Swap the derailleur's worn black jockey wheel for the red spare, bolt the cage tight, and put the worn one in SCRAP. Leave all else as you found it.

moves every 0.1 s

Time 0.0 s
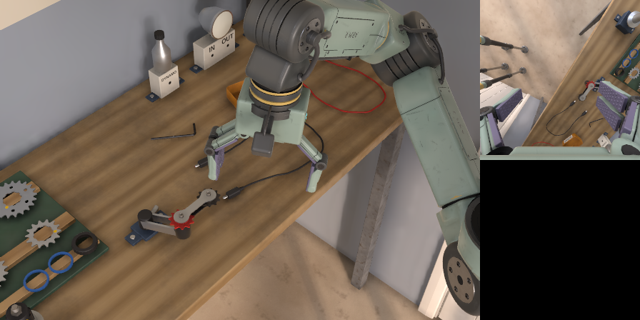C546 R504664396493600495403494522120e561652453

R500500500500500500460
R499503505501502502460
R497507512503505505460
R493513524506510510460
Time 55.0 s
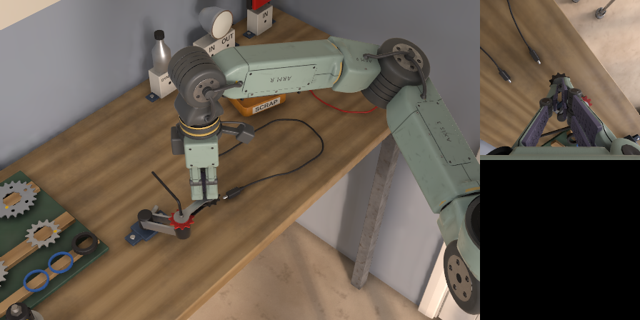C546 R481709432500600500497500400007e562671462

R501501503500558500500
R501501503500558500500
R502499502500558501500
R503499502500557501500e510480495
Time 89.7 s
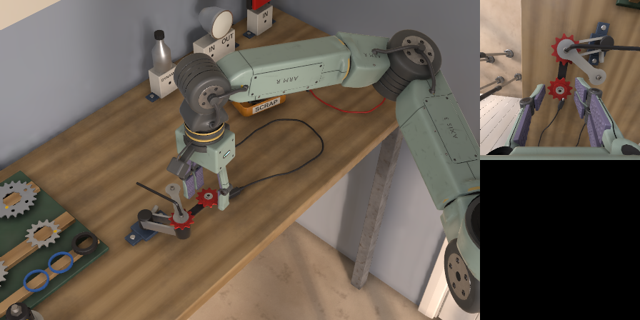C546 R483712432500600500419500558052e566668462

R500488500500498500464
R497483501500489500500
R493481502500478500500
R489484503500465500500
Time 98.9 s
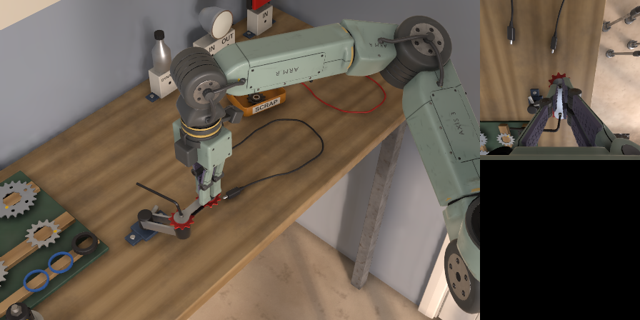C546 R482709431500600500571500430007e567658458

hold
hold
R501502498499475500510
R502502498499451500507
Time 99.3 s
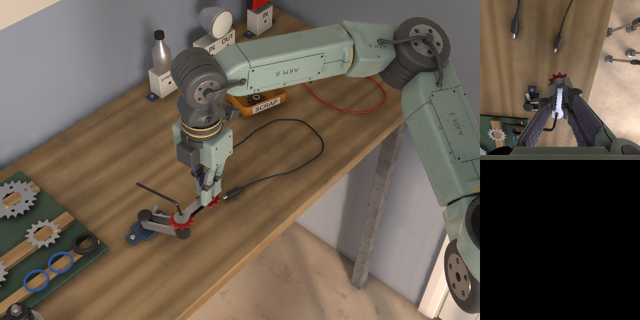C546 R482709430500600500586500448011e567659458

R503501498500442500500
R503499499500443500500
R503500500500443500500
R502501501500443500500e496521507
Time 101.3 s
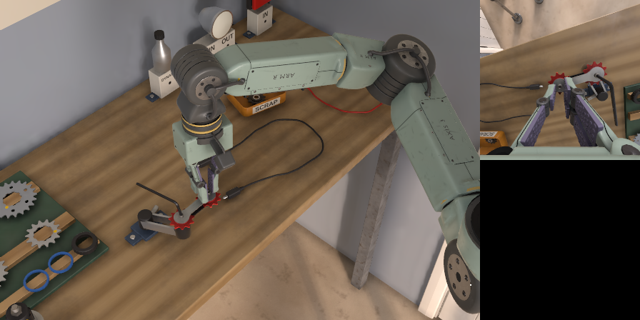C546 R482709433500600500413500450014e564670462

R498500498500442500500e497503500
R499500497500443500500e499499499
R499500497500443500500
R500500497500446500486e496507501
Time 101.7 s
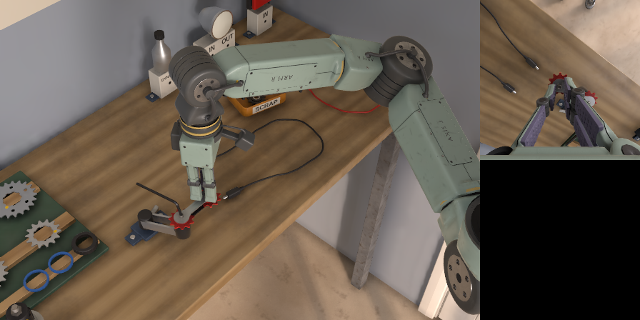C546 R481709432500600500493500400014e563671462

R499501499500467500500
hold
R500500499500498500500
hold
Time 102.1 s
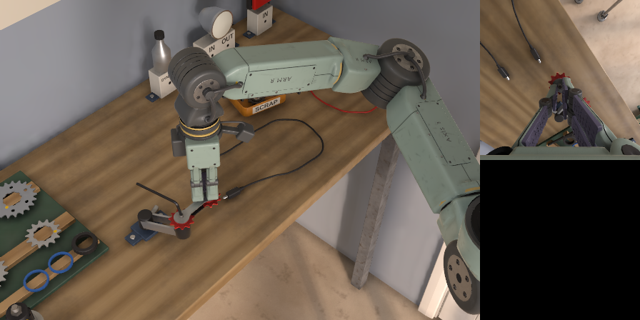C546 R481709431500600500513500401008e562672462

hold
hold
hold
R500500500500504500500
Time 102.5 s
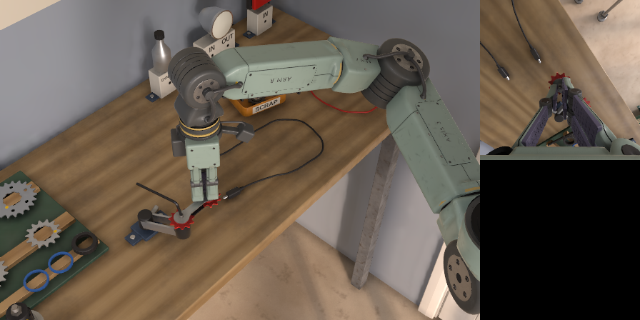C546 R481709431500600500512500401007e562672462

R500500501500524500500
R500500502500546501500
R501500503500556500500
R502500503500557500500
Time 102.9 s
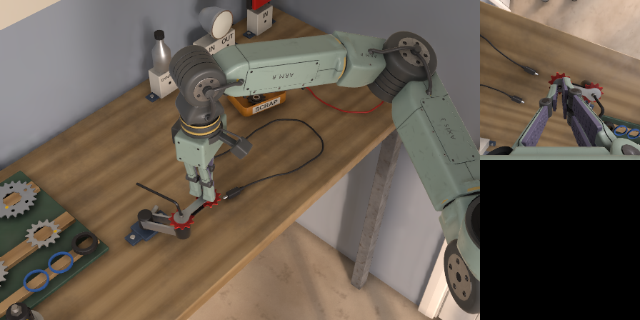C546 R481709432500600500448500415007e564668462

R502500502500557500500
R503500502500558500500
R503500501500557500500
R503500500500557500500e504493498
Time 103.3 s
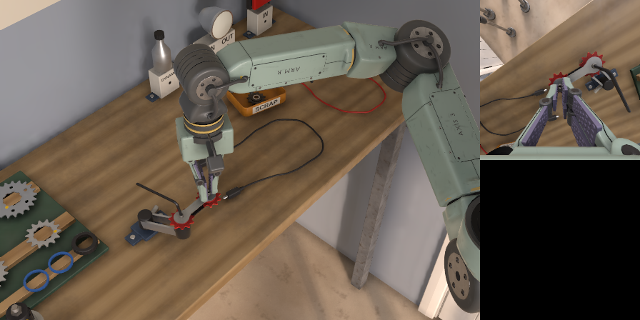C546 R482709433500600500401500485007e568661460

R503500499500557499500e501500500
R503500499500557499500e501501501
R503500498500557500500e501501501
R502500498500558500500e502500501
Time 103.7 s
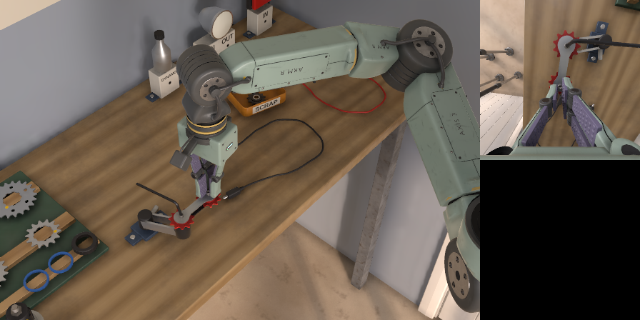C546 R484709433500600500424500565007e569661460

R502500497500558500500e500503501
R501500497500557500500e500500500
R501500497500556500500e499503501
R500500497500557500500e499499499
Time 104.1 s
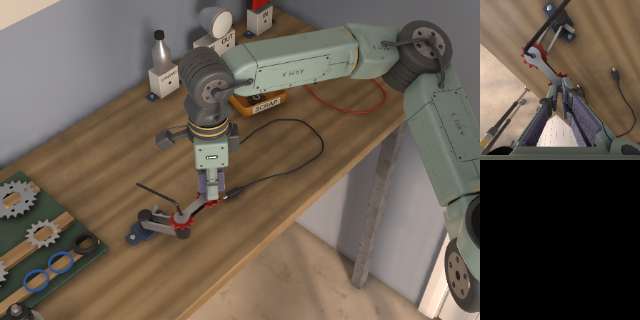C546 R484709432500600500501500600007e569662461

R499500496500558500500e498500499
R499500497500557500500e498498499
R498500497500558500500e497501500
R498500498500557500500e498498499
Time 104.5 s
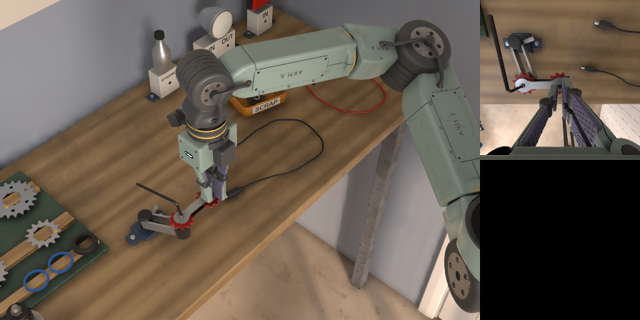C546 R484709430500600500569500572007e568661460

R497500498500557500500e497502500
R497500499500556500500e498499499
R497500500500557500500e498501500
R497500500500559500500e499499499
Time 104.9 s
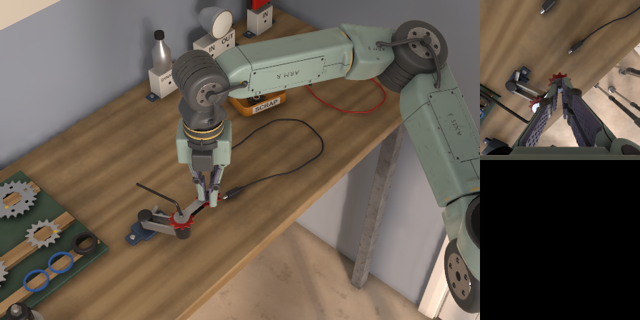C546 R482710430501600500599499484007e567661460

R497500501500557500500
R497500501500553500500e500496498
R499500501500532500500e498506503
R500500500500511500500
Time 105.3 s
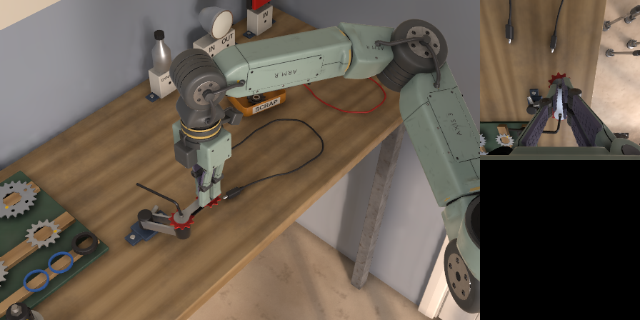C546 R482710430500600500571500430007e566660459

R500500500
hold
R500500500500496500510
R501500499500476500507
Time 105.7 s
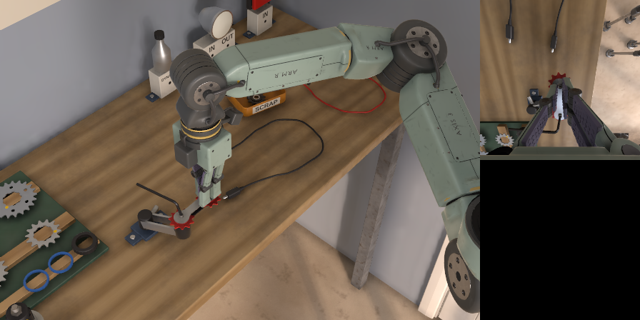C546 R482710430500600500572500431008e566661459

R502500499500455500500
R503500499500444500500
R504500499500442500500e496522507
R503500500500442500500e496521506
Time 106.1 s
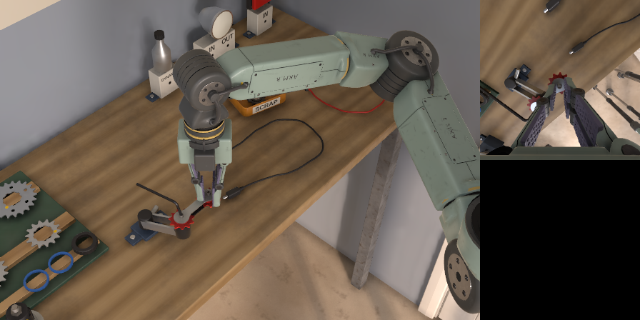C546 R483709430500600500599500511014e565668462

R502500501500443500500e501505502
R503500501500444500500
R503500501500444500500e503500501
R502501502500442500500e503498500
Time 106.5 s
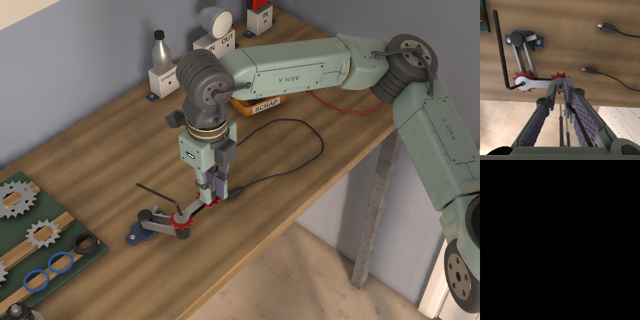C546 R484710431500600500556500583014e565670463

R501500503500443500500e502499500
R501500503500443500500e502499500
R500500504500442500500
R499499503500444500500e501498500
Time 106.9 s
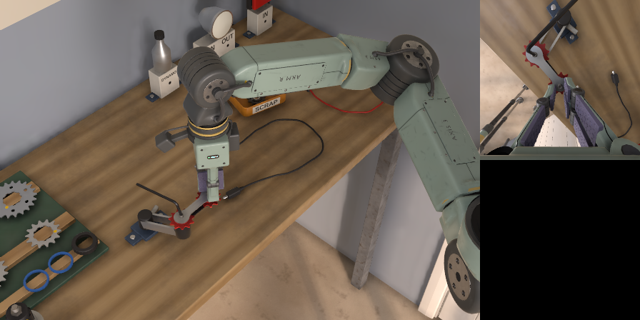C546 R484710432500600500473500596014e566671463

R499500503500444500500
R499499503500443500500e500497499
R497501502500442500500e499499499
R497500501500444500500e498499499
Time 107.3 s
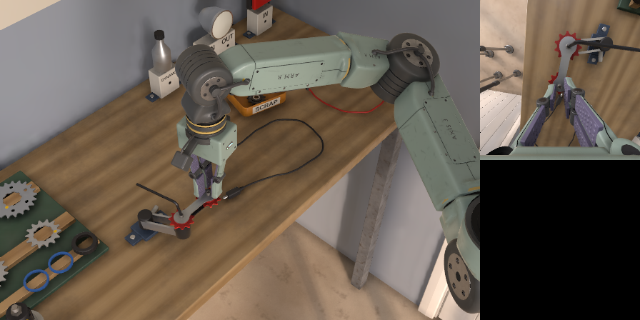C546 R483709433500600500410500544014e566670463

R497500501500442500500e498499499
R497500501500442500500
R497500499500442500500e497499499
R497500499500442500500e498498499
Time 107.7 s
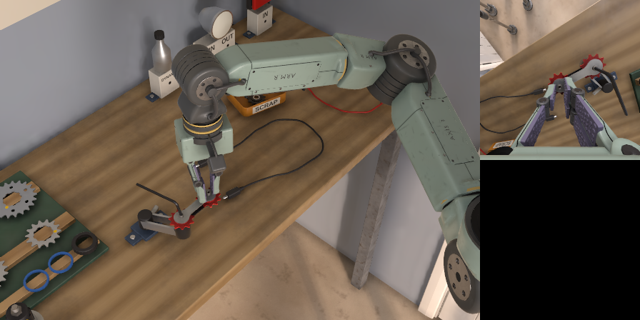C546 R482710433500600500405500470014e565670463

R498499498500442500500e497500499
R498500498500443500500e498499499
R498500498500442500500
R499500497500443500500
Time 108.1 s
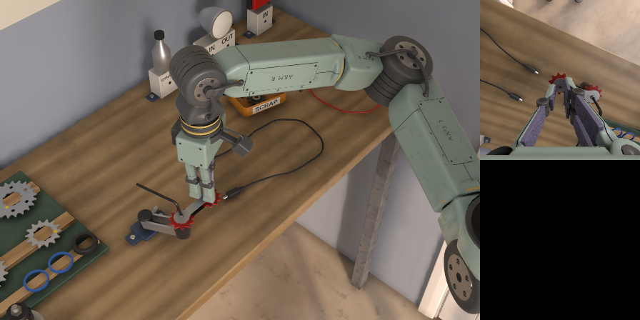C546 R481709432500600500472500404014e563671462

R499501497500447500486
R500500498500466500500
R500499499500488500500
hold
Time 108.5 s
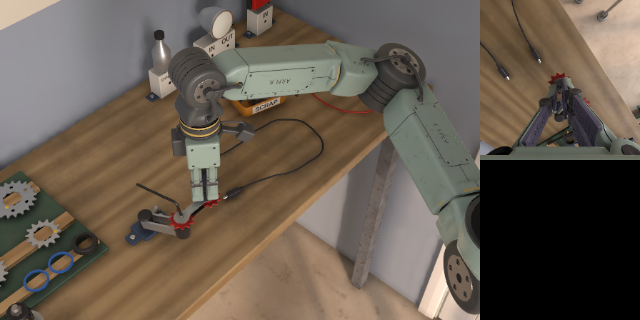C546 R481709431500600500513500401008e561675463

hold
hold
hold
hold
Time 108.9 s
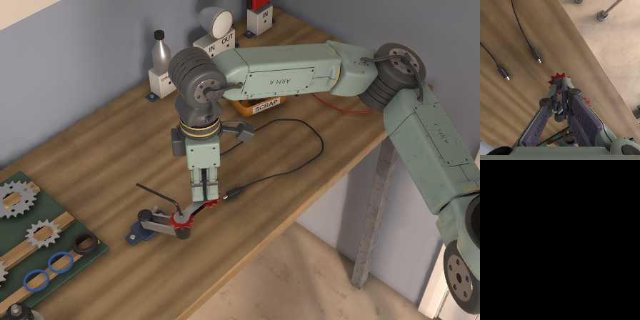C546 R481709431500600500512500401007e561675463

R500500500500504500500
R500500501500524500500
R500500502500546500500e507486498
R501500503500555500500
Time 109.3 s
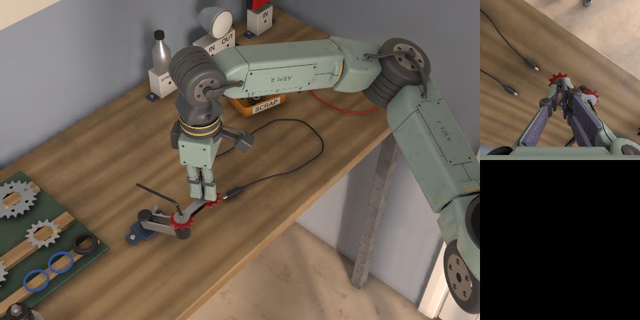C546 R481709432500600500478500403007e563672463

R502500503500557500500
R502500502500557500500
R503500502500557500500
R503500501500558500500
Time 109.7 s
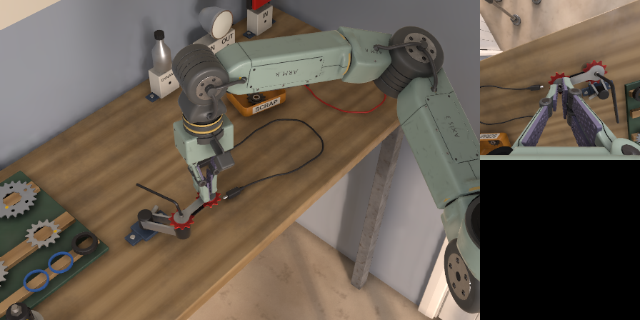C546 R482709433500600500407500464007e566666461

R503500500500558499500
R503500499500556499500e503492497
R503500499501557500500e503497499
R503500498500557500500e501501501
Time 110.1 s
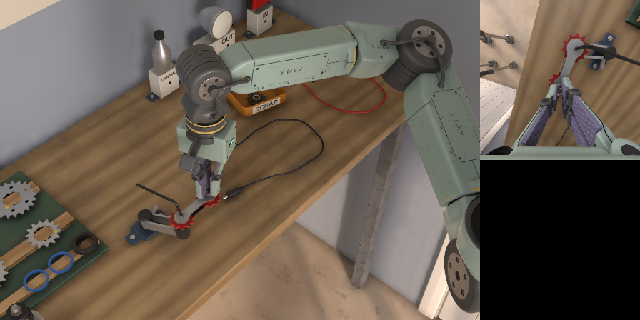C546 R484709433500600500412500548007e569661460

R502500498500558500500e501499500
R502500497500556500500e500500500
R501500497500557500500e499505502
R501500497500558500500e499502501
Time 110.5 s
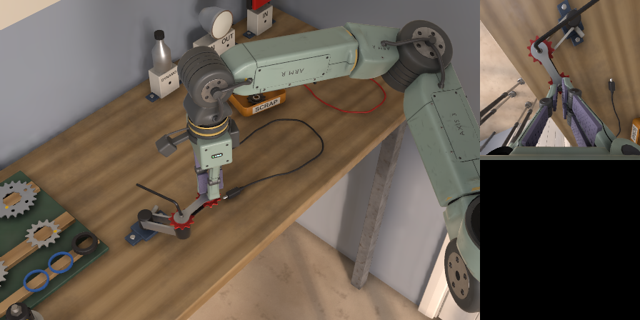C546 R484709432500600500468500595007e569662460

R500500496500557500500e499500500
R499500497500558500500e499499499
R499500497500557500500e498501500
R498500497500557500500e498499499
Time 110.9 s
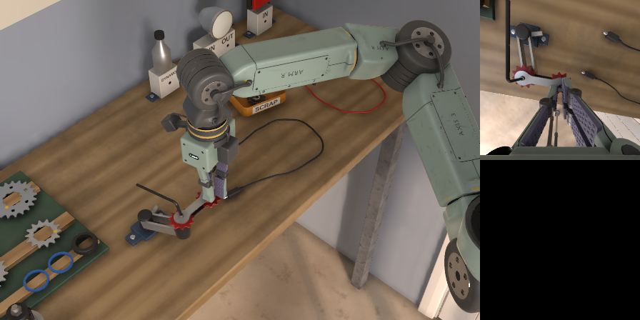C546 R484709431500600500561500579007e568662460

R498500498500557500500e498500499
R497500498500557500500e498499499
R497500499500558500500e496504501
R497500500500558500500e498500500
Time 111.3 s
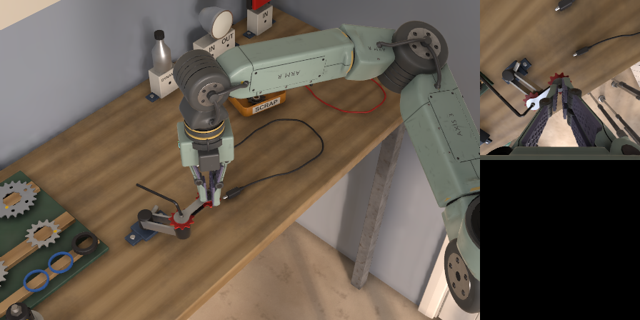C546 R483709430500600500600500506007e567662460

R497500500500558500500e498499499
R497500501500558500500e499498499
R497500501500552500500
R498500501500533500500
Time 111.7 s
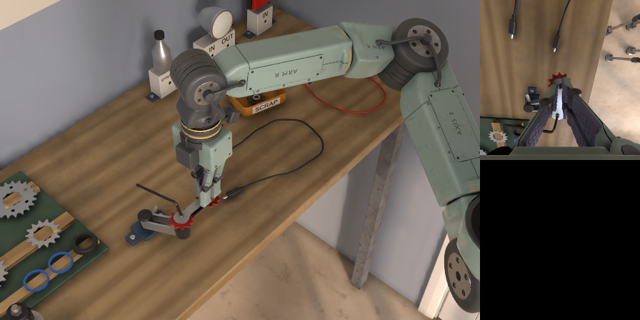C546 R482710430500600500574499432007e566660459

R500500500500512500500
R500500500
hold
R500500500500496500510
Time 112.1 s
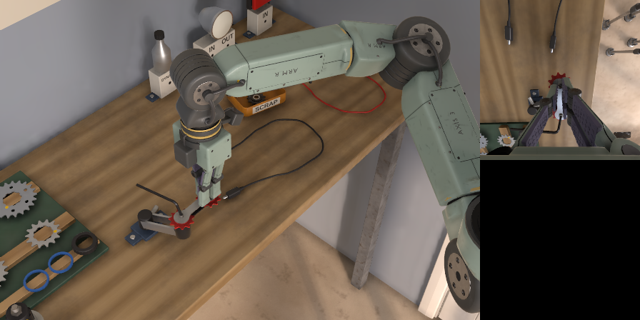C546 R482710430500600500571500430007e567659458

R501500499500476500508
R502500498500454500500e497518507
R503500499500445500500
R503500500500444500500
